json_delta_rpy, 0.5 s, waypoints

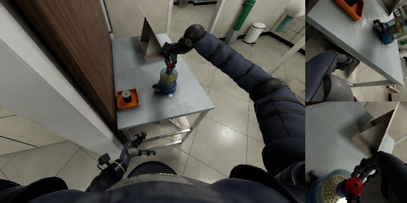R 630 -128 182, 1 -1 -100, 94 35 1, 29, tips 15 25 124, 21 69 125, 4 69 125, -13 64 122, -28 66 109. L 260 9 55, 28 -95 -17, -84 -33 43, 96, tips 15 12 123, 21 -106 124, 4 -106 125, -13 -107 122, -28 -104 102. Camera 122 -4 572, 57 -3 -82, -6 -100 0

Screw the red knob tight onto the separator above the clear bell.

{"right": {"position": {"x": 0.3, "y": -0.1, "z": -4.9}, "rotation": {"roll": 0.0, "pitch": 0.0, "yaw": -0.5}, "grip": 0.14, "thumb": {"thumb_x": 1.0, "thumb_y": 21.0, "thumb_z": -6.5}, "index": {"index_x": -1.0, "index_y": -13.0, "index_z": -3.5}, "middle": {"middle_x": 1.0, "middle_y": -8.0, "middle_z": -3.0}, "ring": {"ring_x": 0.0, "ring_y": -0.1, "ring_z": 0.0}, "little": {"little_x": 0.1, "little_y": 0.7, "little_z": 0.0}}, "left": {"position": {"x": -0.1, "y": -0.1, "z": 0.0}}}
